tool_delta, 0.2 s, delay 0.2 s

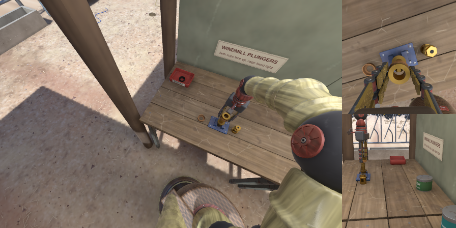R 327 700 353, -1 100 0, 76 0 -65, 49. Base. Camera 1715, 0 88 47, 100 0 0

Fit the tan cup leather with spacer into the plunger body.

R500500512500500499492 B500500500
